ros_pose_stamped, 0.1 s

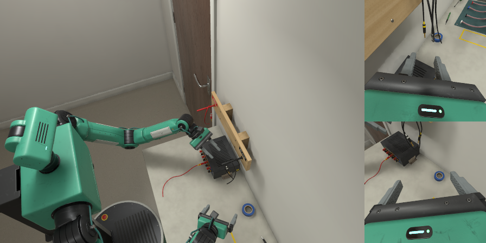R 589 -314 264, 63 51 -58, 70 -70 14, 110. L 694 -28 230, 41 -72 -56, -91 -35 -23, 42. Base. Camera 415 -620 1409, 14 57 -81, 93 -36 -10
right_pose: {position: {x: 0.5890, y: -0.3135, z: 0.2642}, orientation: {x: -0.809, y: -0.369, z: -0.443, w: 0.113}}
right_gripper: {position: 0.1100}
left_pose: {position: {x: 0.6943, y: -0.0276, z: 0.2299}, orientation: {x: 0.695, y: -0.544, z: 0.437, w: 0.177}}
left_gripper: {position: 0.0416}
base: {forward: 0.0000, left: 0.0000, turn_left: 0.000}

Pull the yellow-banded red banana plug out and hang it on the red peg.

right_pose: {position: {x: 0.5891, y: -0.3135, z: 0.2642}, orientation: {x: -0.809, y: -0.369, z: -0.443, w: 0.113}}
left_pose: {position: {x: 0.6717, y: 0.0046, z: 0.2187}, orientation: {x: 0.614, y: -0.624, z: 0.463, w: 0.139}}
base: {forward: -0.0001, left: 0.0001, turn_left: 0.000}
